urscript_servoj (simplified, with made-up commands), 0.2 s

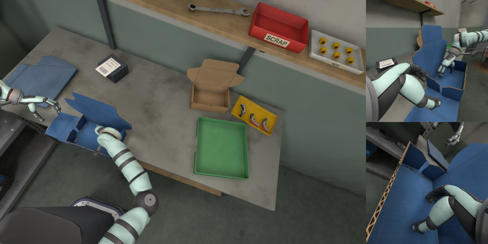R joints 65 34 -60 84 84 -61 13, 540 -11 864, 1 1 -100, 50 87 1, 63, tips 12 1 104, 18 77 105, 4 76 105. L joints 49 59 -34 84 138 -73 12, 523 197 979, -35 -58 -74, -80 60 -9, 55, tips 12 -6 104, 18 -74 105, 3 -73 105. Torso joints 250. Base. Camera 336 -354 1757, 43 0 -90, 30 -94 15
right: servoj([1.1298, 0.5927, -1.0389, 1.4646, 1.4654, -1.0648, 0.2298])
right: rq_move(57)
right: set_thumb([0.012, 0.001, 0.104])
right: set_index([0.018, 0.077, 0.105])
right: set_middle([0.004, 0.076, 0.105])
left: servoj([0.8525, 1.0325, -0.5912, 1.4679, 2.4036, -1.2714, 0.2022])
left: rq_move(82)
left: set_thumb([0.012, -0.006, 0.104])
left: set_index([0.018, -0.074, 0.105])
left: set_middle([0.003, -0.073, 0.105])
set_torso([0.250])
set_base([0.000, 0.000, 0.0000])

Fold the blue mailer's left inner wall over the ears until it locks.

right: servoj([1.1195, 0.5836, -1.0469, 1.4479, 1.4632, -1.0600, 0.2157])
right: rq_move(58)
right: set_thumb([0.016, 0.002, 0.104])
right: set_middle([0.004, 0.076, 0.107])
left: servoj([0.7621, 1.0616, -0.5478, 1.5061, 2.4170, -1.2163, 0.1800])
left: rq_move(81)
